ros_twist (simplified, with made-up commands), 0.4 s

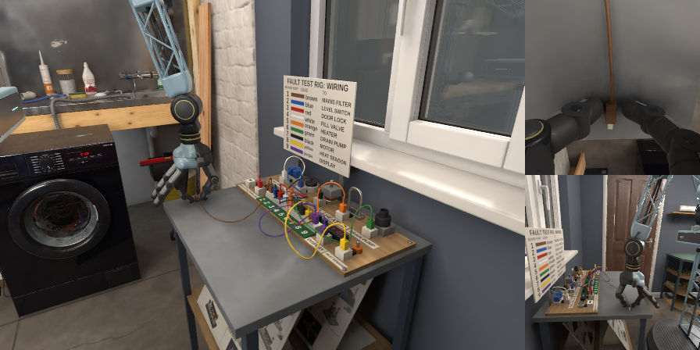R 562 221 23, 0 0 -100, -100 5 0, 19, tips 0 -22 175, 30 125 157, 0 20 178, -30 124 157. Base. Camera 354 -707 447, 40 84 -36, 90 -44 -2

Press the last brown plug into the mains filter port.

twist: {linear: {x: -0.001, y: 0.000, z: -0.001}, angular: {x: 0.00, y: 0.00, z: 0.00}}
gripper: {position: 0.006}
thumb: {thumb_x: 0.000, thumb_y: 0.010, thumb_z: 0.000}
index: {index_x: 0.000, index_y: 0.000, index_z: 0.000}
middle: {middle_x: 0.000, middle_y: -0.014, middle_z: 0.000}
ring: {ring_x: 0.000, ring_y: 0.000, ring_z: 0.000}
cmd_vel: {linear: {x: 0.000, y: 0.000}, angular: {z: 0.000}}
